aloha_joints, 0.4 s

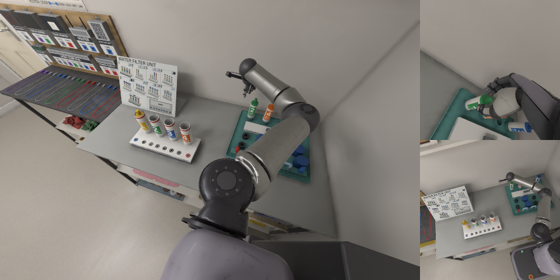R joints 87 127 92 80 -121 -72 66, 91 -730 208, 1 0 -100, -30 -96 -1, 26, tips 13 20 105, 20 59 106, 5 59 105, -8 34 55. Torso joints 766. Base. Head -71 54. Camera 72 -72 668, 19 -55 -81, -95 -32 0
[1.511, 2.208, 1.603, 1.396, -2.111, -1.262, 1.157, 0.33, 0.013, 0.020, 0.105, 0.020, 0.059, 0.106, 0.005, 0.059, 0.105, -0.008, 0.034, 0.055, 0.766, 0.000, 0.000, 0.000, -1.244, 0.951]

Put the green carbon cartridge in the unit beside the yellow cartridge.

[1.533, 2.195, 1.535, 1.173, -2.081, -1.151, 1.064, 0.33, 0.013, 0.020, 0.105, 0.019, 0.059, 0.106, 0.005, 0.059, 0.105, -0.008, 0.034, 0.055, 0.766, 0.000, 0.000, 0.001, -1.241, 0.951]
